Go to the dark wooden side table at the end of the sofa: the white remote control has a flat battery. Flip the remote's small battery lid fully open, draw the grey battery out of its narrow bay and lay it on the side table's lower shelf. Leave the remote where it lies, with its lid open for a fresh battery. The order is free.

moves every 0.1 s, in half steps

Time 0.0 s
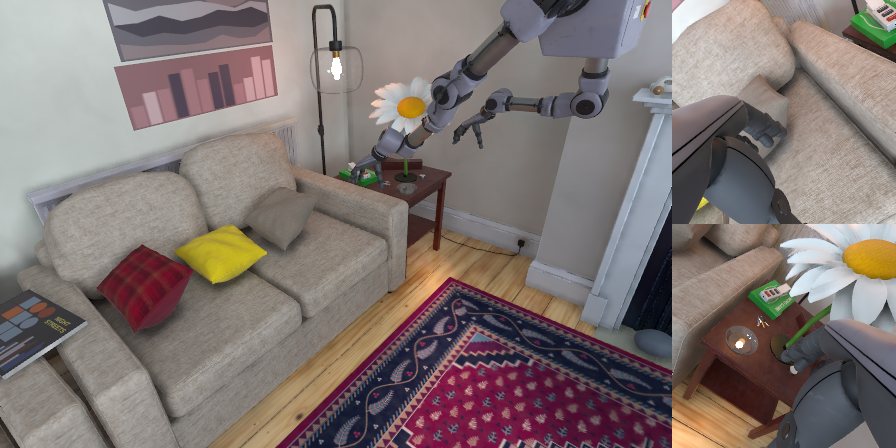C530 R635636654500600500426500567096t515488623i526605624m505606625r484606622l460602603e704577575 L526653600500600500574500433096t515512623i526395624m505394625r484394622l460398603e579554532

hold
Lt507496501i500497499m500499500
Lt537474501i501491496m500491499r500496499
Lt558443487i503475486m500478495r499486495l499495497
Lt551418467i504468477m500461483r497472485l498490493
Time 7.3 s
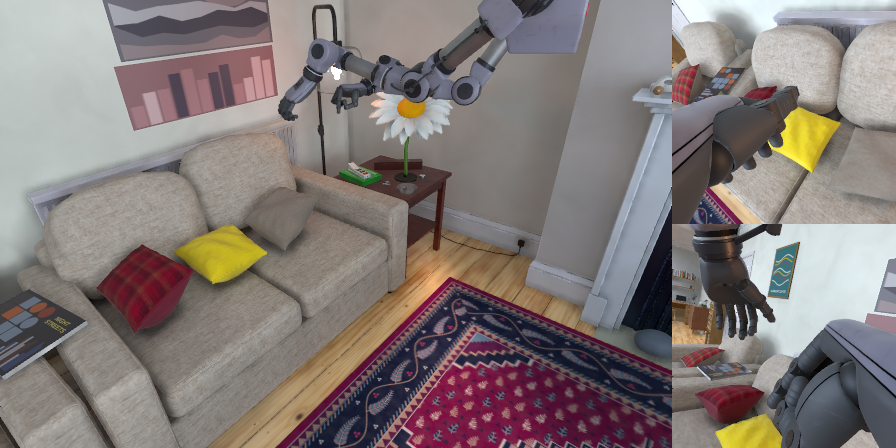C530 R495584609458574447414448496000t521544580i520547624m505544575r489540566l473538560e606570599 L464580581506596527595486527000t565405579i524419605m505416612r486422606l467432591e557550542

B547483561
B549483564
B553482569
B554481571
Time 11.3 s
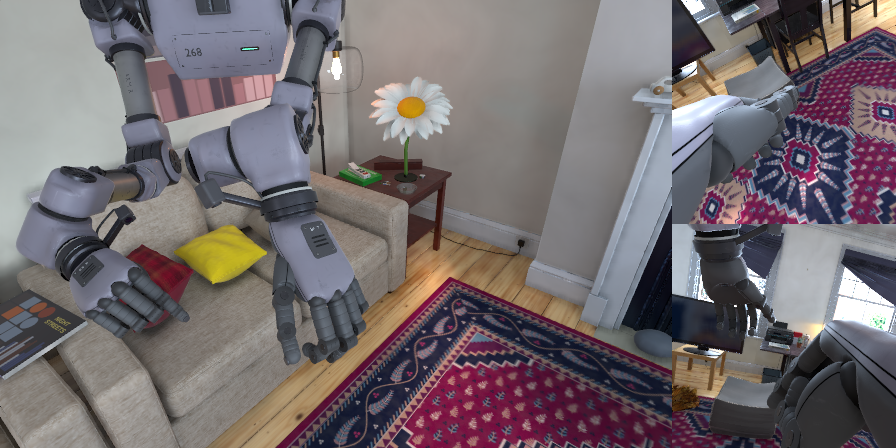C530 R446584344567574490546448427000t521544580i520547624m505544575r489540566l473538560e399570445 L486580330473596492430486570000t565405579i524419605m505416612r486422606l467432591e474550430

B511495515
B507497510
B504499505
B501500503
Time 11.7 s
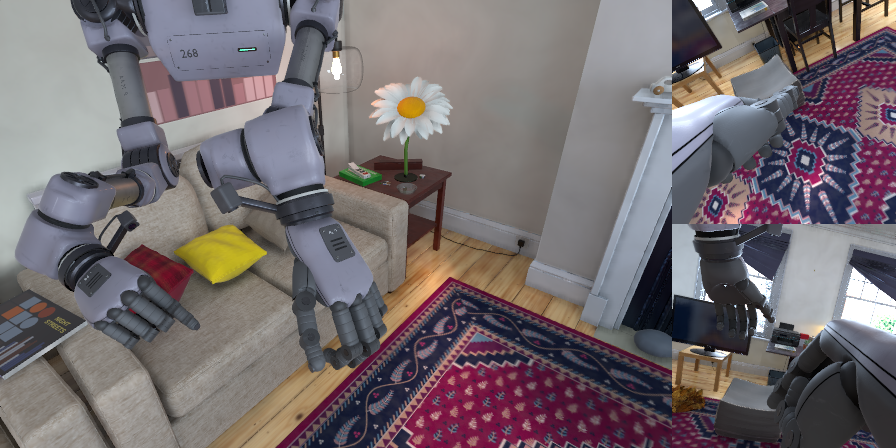C530 R450584340567574492548448429000t521544580i520547624m505544575r489540566l473538560e400570440 L490580328474596491427486567000t565405579i524419605m505416612r486422606l467432591e475550428

B499500504
B498501509
B498501514
B497501520
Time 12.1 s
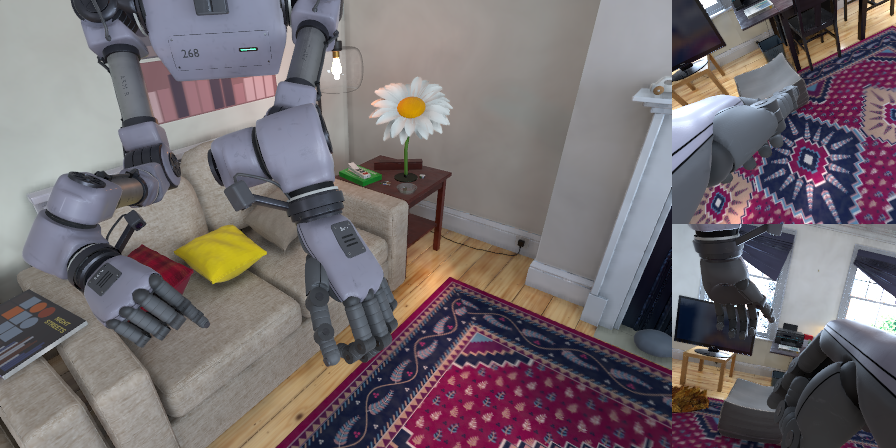C530 R454584341567574493550448430000t521544580i520547624m505544575r489540566l473538560e402570440 L494580330474596490426486565000t565405579i524419605m505416612r486422606l467432591e477550429

B496502525
B496502529
B495502533
B494503537
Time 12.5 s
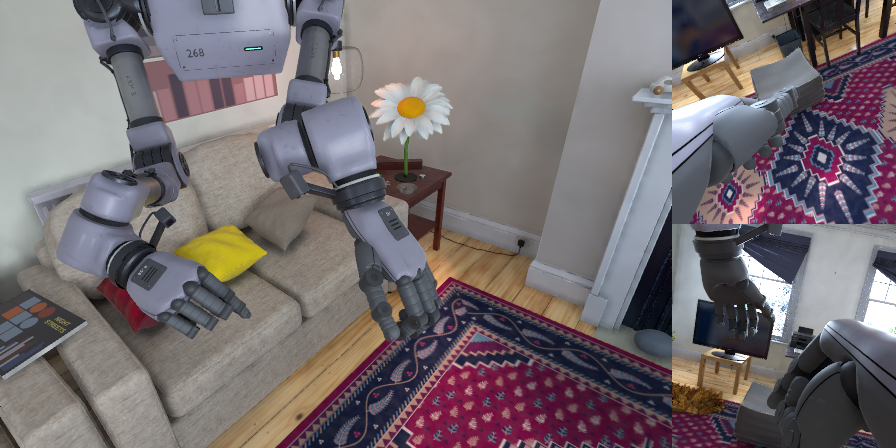C530 R468584345568574499555448435000t521544580i520547624m505544575r489540566l473538560e407570439 L509580337475596488420486559000t565405579i524419605m505416612r486422606l467432591e483550435

B493503541
B493503546
B492503551
B491504554
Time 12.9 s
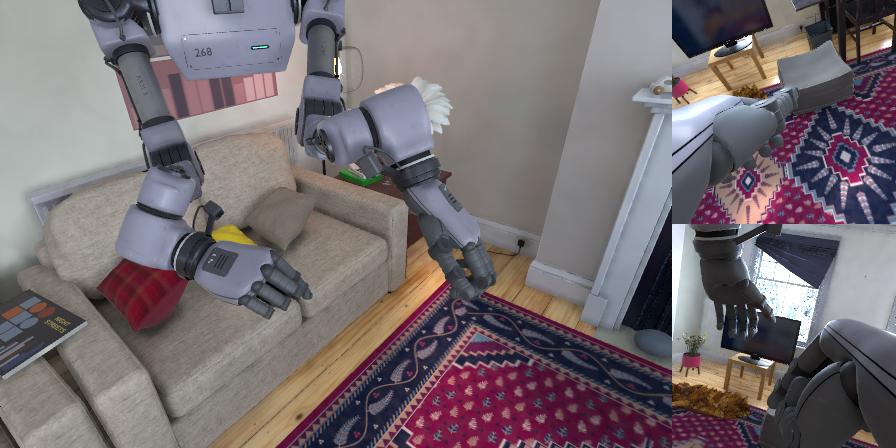C530 R488584354567574508564448443000t521544580i520547624m505544575r489540566l473538560e416570439 L530580352477596485413486548000t565405579i524419605m505416612r486422606l467432591e491550445

B490504559
B490504561
B490505563
B489505568
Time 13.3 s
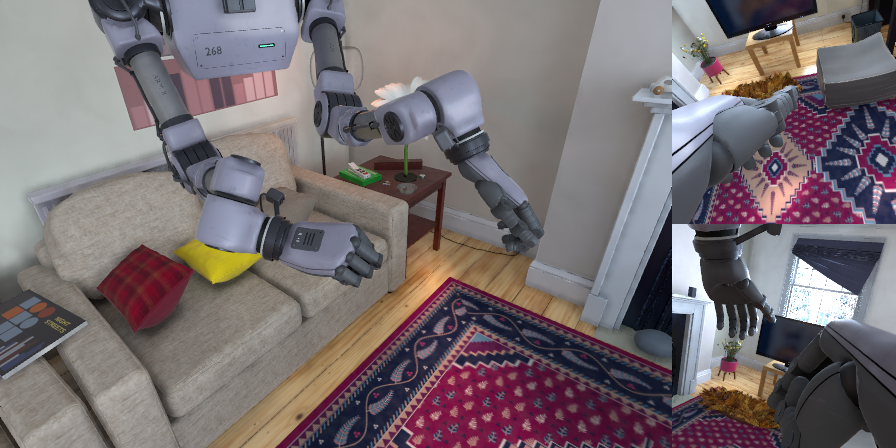C530 R514584371564574520573448455000t521544580i520547624m505544575r489540566l473538560e428570441 L556580376480596481406486531000t565405579i524419605m505416612r486422606l467432591e501550461

B489505572
B488505573
B487505577
B487505579
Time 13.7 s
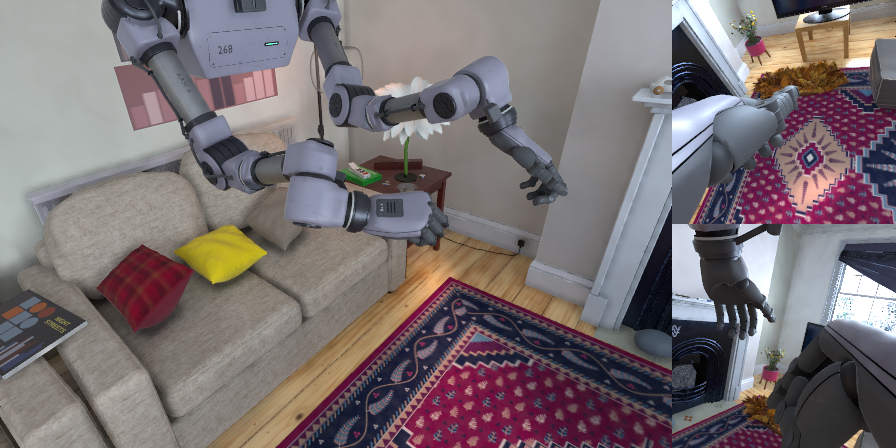C530 R542584397558574534581448472000t521544580i520547624m505544575r489540566l473538560e441569446 L581580411484596477401486510000t565405579i524419605m505416612r486422606l467432591e508550481

B487505579
B487505582
B487505585
B486506586
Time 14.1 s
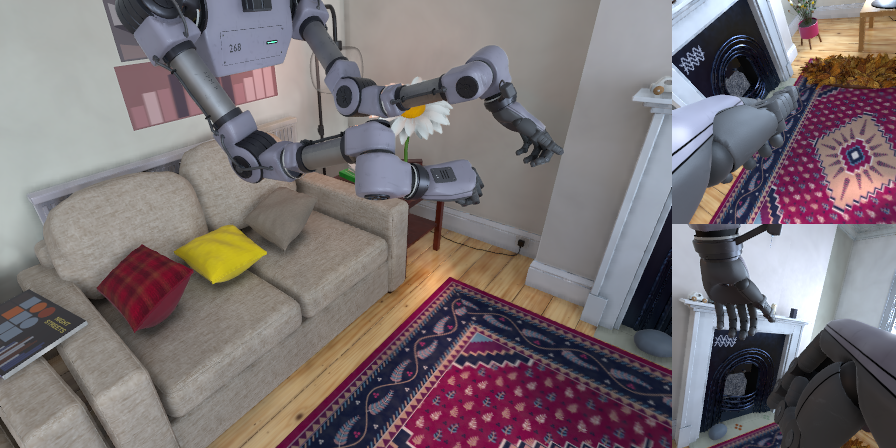C530 R564584431548574547585448493000t521544580i520547624m505544575r489540566l473538560e455569455 L599580455490596474402486485000t565405579i524419605m505416612r486422606l467432591e511550505

B486506586
B486506587
B485506589
B485506589
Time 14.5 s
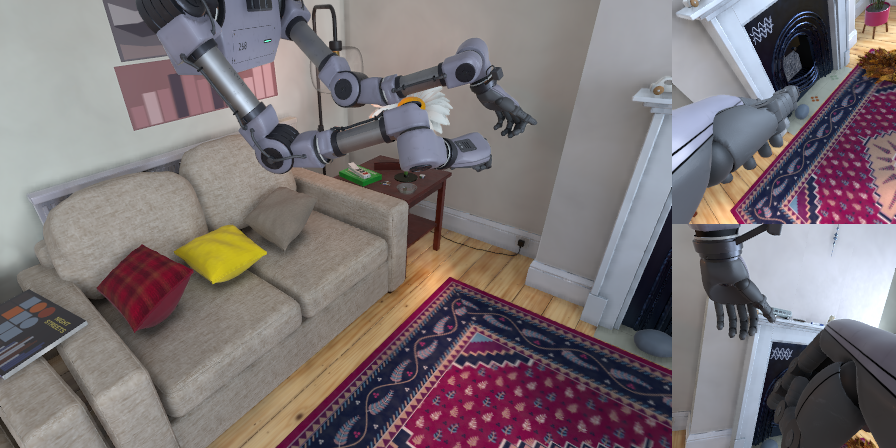C530 R578584473535574558584448515000t521544580i520547624m505544575r489540566l473538560e466569467 L605580504498596472409486461000t565405579i524419605m505416612r486422606l467432591e508550531

B485505589
B486505589
B486506588
B486506586
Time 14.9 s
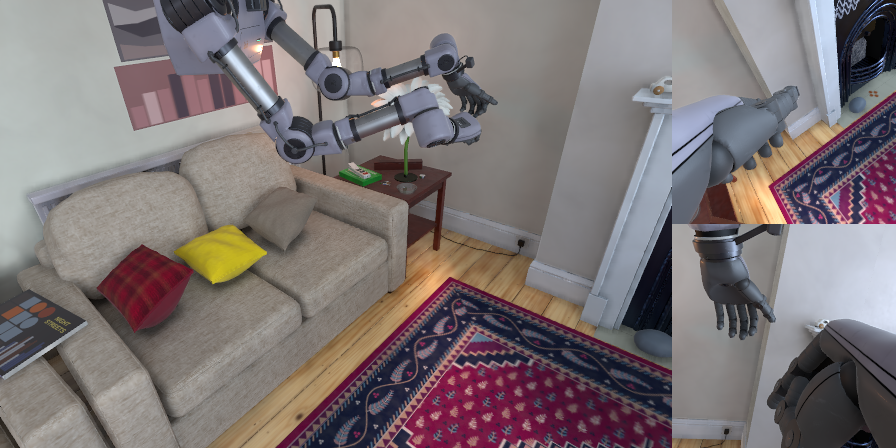C530 R580584517518574565577449537000t521544580i520547624m505544575r489540566l473538560e474569483 L599580555505596472423486438000t565405579i524419605m505416612r486422606l467432591e498550555

B486506586
B487505583
B487505582
B487505580
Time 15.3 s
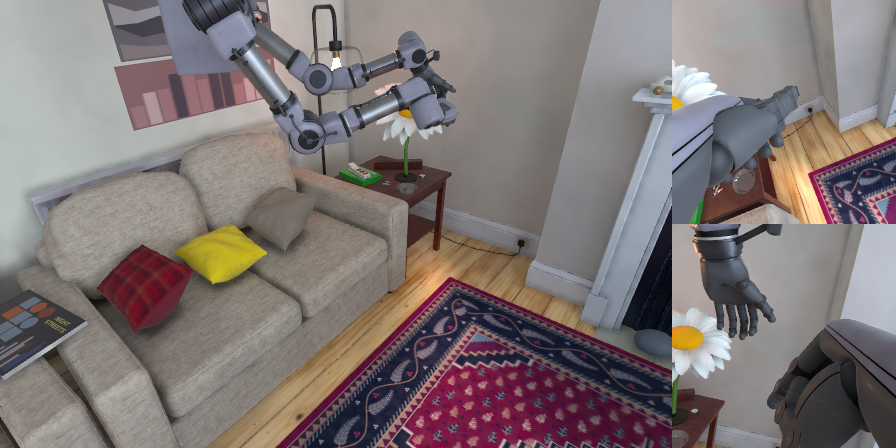C530 R572584559501574567566448555000t521544580i520547624m505544575r489540566l473538560e477569499 L580580600512596474440486421000t565405579i524419605m505416612r486422606l467432591e482550575

B487505580
B487505576
B488505575
B489505571
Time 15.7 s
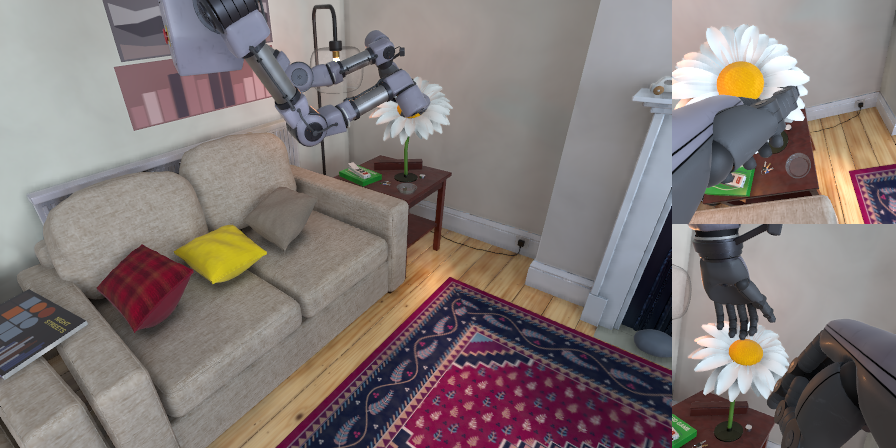C530 R555584594486574566551449569000t521544580i520547624m505544575r489540566l473538560e477569514 L553580636517596478460486409000t565405579i524419605m505416612r486422606l467432591e464550589

B489505568
B489505565
B490504563
B491504558
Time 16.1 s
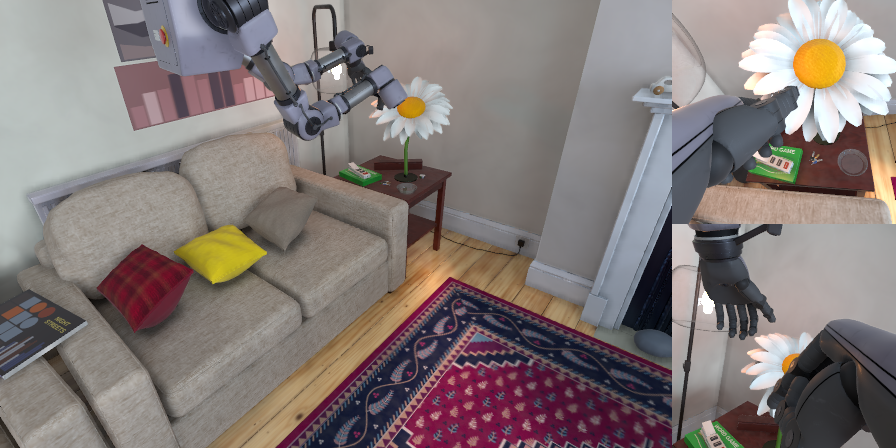C530 R534584620473574562537449577000t521544580i520547624m505544575r489540566l473538560e474569527 L525580661521596482479486403000t565405579i524419605m505416612r486422606l467432591e447550597

B491504554
B492504550
B492503547
B493503543
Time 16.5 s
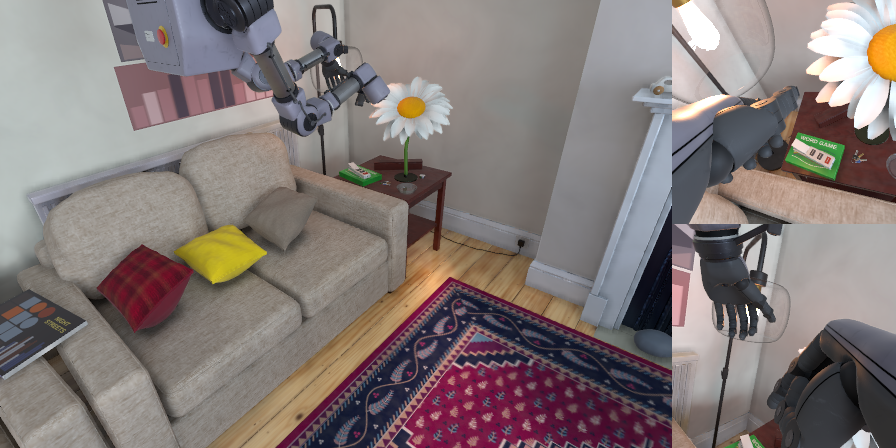C530 R515584638464574557525448582000t521544580i520547624m505544575r489540566l473538560e470570536 L499580677524596485494486401000t565405579i524419605m505416612r486422606l467432591e432550602

B494502537
B495502532
B496502529
B496502525
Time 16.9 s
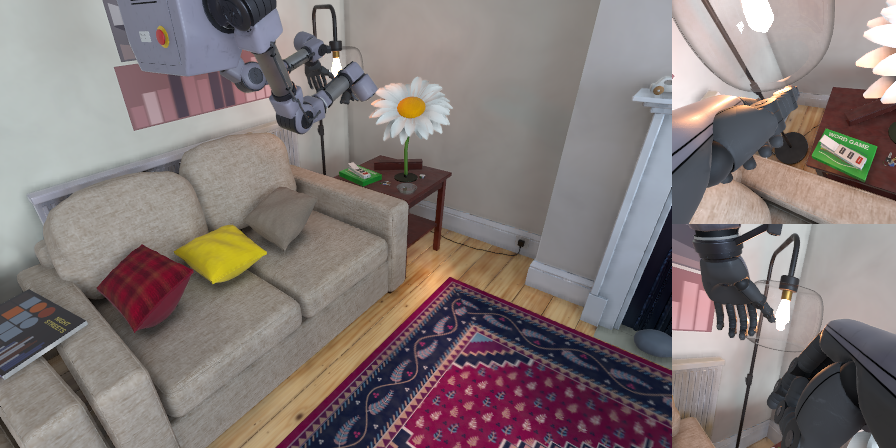C530 R501584647458574553516448584000t521544580i520547624m505544575r489540566l473538560e466570541 L482580684525596488504486401000t565405579i524419605m505416612r486422606l467432591e422550603

B497502520
B498501514
B499501509
B499500505
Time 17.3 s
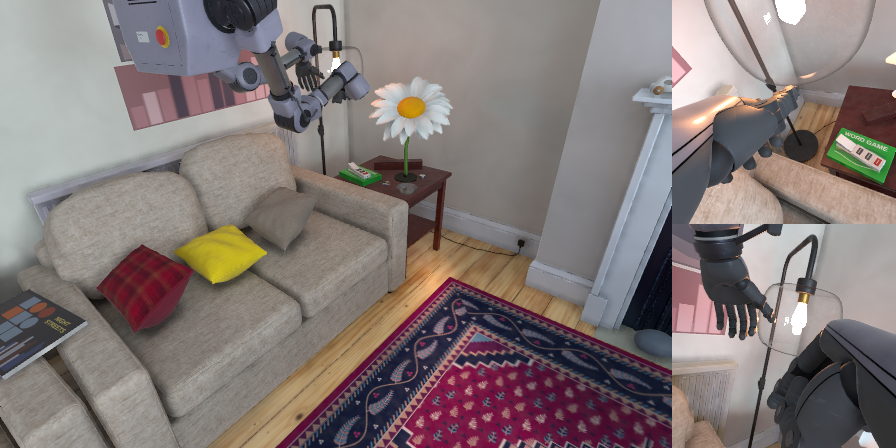C530 R495584652456574551512448585000t521544580i520547624m505544575r489540566l473538560e464570544 L473580688526596489509486401000t565405579i524419605m505416612r486422606l467432591e417550603

hold
hold
hold
hold
